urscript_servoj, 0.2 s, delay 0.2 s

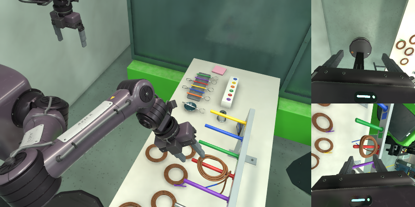R joints 64 147 -55 126 -76 -2 64, 174 -642 360, 15 -55 -82, 22 -79 57, 55. L joints 164 -4 -138 89 -29 74 -166, 443 -25 463, 0 0 -100, 0 -100 0, 110. Torso joints 807. Camera -251 -710 993, 65 29 -70, 40 -92 0
servoj([1.1191, 2.5690, -0.9624, 2.2028, -1.3231, -0.0345, 1.1148]) # right
rq_move(128) # right
servoj([2.8651, -0.0771, -2.4030, 1.5533, -0.5022, 1.2996, -2.8958]) # left
rq_move(0) # left
set_torso([0.807])

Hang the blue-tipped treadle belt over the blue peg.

servoj([1.1288, 2.5423, -1.0594, 2.1886, -1.2621, -0.1118, 1.1072]) # right
rq_move(140) # right
servoj([2.8646, -0.0778, -2.4028, 1.5524, -0.5022, 1.2999, -2.8956]) # left
